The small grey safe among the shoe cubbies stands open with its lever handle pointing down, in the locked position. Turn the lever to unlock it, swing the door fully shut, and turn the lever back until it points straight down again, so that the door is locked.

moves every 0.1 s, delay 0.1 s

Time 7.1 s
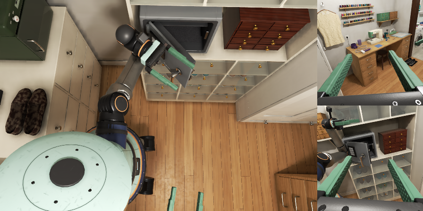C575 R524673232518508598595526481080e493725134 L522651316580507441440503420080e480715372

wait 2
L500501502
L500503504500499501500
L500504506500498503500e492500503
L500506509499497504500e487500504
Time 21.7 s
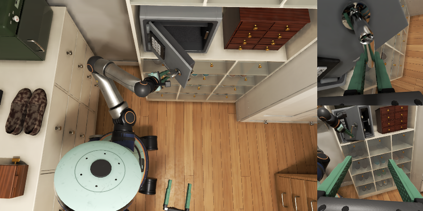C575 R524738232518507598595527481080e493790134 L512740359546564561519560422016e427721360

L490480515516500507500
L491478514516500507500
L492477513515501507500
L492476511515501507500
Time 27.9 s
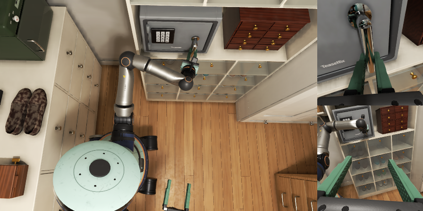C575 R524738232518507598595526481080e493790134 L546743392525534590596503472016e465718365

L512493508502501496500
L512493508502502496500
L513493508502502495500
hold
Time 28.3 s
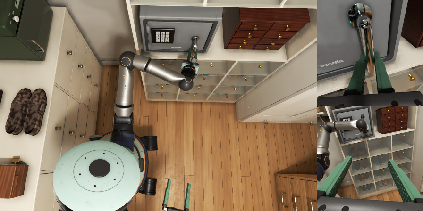C575 R524738232518507598595526481080e493790134 L547743392525534591596501473016e466718365

hold
L508496507502503497514
L503496504502504498526
L499496500500503499500
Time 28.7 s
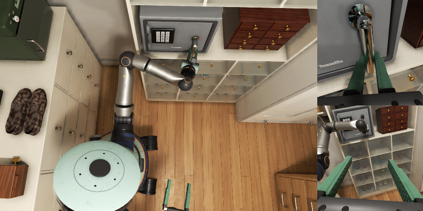C575 R524738232518508598595526481080e493790134 L548742393528532590595500470027e464719366

L493498491496501501525
L491496479491501503500
L490494469486501504517
L488492462483500505500e496479484
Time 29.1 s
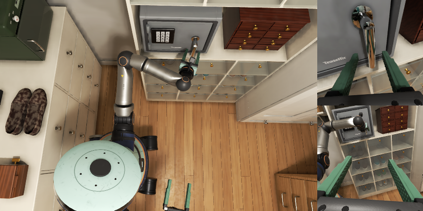C575 R524738232518508598595526481080e493790134 L544740385528544585595500469061e463717365

L487493460482500506509e496477481
L488493464485501505500
L491495472487501504500
L494497481491500503500
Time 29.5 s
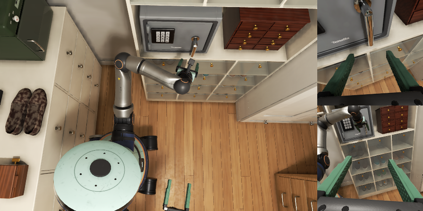C575 R524738232518508598595526481080e493790134 L539737370524565573595500469070e461709359

L497499489495500502500
L499500495
hold
hold
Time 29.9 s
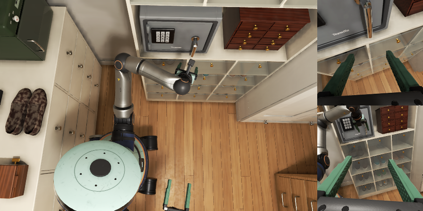C575 R524738232518508598595526481080e493790134 L538737367523568570595500469070e462708358

hold
hold
hold
hold
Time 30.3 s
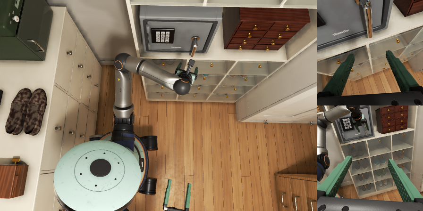C575 R524738232518508598595526481080e493790134 L538737367523568570595500469070e462708358

hold
hold
hold
hold
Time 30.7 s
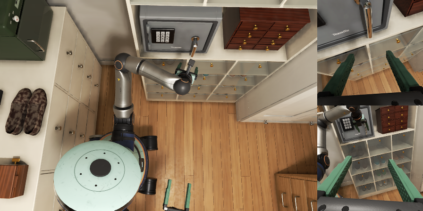C575 R524738232518508598595526481080e493790134 L538737367523568570595500469070e462708358

done
